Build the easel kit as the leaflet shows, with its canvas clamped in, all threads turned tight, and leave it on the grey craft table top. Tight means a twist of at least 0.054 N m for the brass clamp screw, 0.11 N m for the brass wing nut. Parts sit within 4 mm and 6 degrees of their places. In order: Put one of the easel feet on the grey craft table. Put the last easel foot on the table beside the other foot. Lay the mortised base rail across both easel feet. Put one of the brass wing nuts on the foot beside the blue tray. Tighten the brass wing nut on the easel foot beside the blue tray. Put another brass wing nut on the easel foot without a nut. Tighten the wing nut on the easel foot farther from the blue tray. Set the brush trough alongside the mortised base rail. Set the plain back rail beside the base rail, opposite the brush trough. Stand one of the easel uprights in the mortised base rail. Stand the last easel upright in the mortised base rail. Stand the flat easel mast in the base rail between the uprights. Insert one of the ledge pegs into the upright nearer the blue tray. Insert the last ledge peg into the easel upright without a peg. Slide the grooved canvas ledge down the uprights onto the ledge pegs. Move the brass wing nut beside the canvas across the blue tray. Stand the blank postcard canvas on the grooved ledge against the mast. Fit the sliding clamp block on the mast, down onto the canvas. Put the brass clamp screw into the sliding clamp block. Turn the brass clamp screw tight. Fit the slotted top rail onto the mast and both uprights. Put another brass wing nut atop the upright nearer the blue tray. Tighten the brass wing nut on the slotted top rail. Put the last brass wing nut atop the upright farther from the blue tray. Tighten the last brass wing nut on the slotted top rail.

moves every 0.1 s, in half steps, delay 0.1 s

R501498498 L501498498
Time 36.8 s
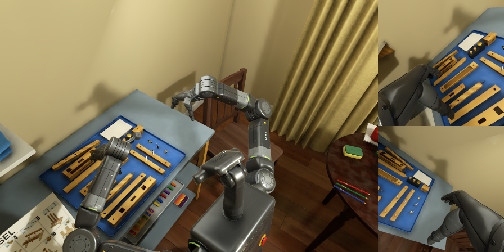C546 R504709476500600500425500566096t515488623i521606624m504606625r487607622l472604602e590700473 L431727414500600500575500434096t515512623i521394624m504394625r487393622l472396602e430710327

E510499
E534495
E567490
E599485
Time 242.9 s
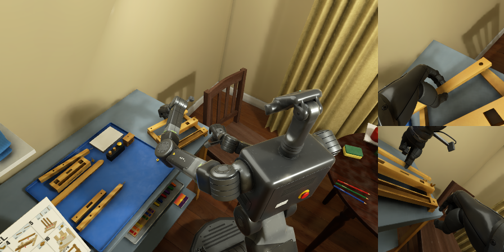C546 R547770496490591541478458588013t515528624i515566625m506544575r490540566l479539560e633763451 L487770525500600500564500423018t516471624i524438625m507438625r490457556l478458551e491725427

L502514495
L503512497
hold
hold
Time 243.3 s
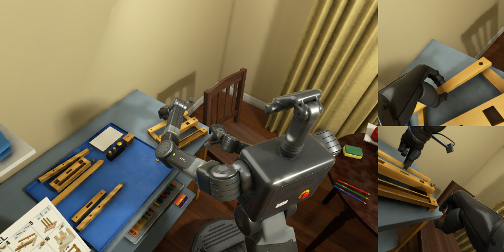C546 R547770496490591541478458588013t515528624i515566625m506544575r490540566l479539560e633763451 L487772525500600499563499423018t516471624i524438625m507438625r490457556l478458551e491725427

L501498498
L501492498
L503492499
L503492499
hold
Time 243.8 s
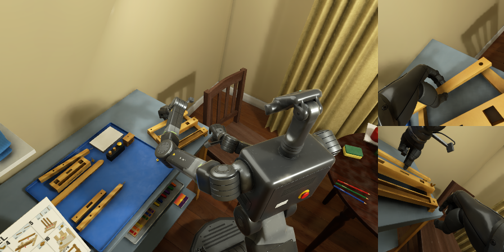C546 R547771497490591541478458588013t515528624i515566625m506544575r490540566l479539560e633763451 L487772525501600499563499423018t516471624i524438625m507438625r490457556l478458551e491725427

hold
L501496498
L501498498502500501500
L500502500t502471489i498514495
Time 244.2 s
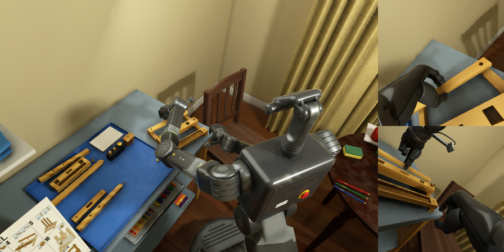C546 R547770496490591541478458588013t515528624i515566625m506544575r490540566l479539560e633763451 L487771525501600499563499423018t516471624i524438625m507438625r490457556l478458551e491725427

L502506501503500499500
L502506501
L503506499
hold
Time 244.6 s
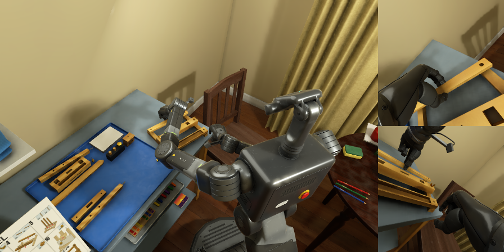C546 R547770496490591541478458588013t515528624i515566625m506544575r490540566l479539560e633763451 L487772525501600501563500423018t515471624i524438625m507438625r490457556l478458551e491726427

hold
L503498499
L503492499
L503492499
L501492498
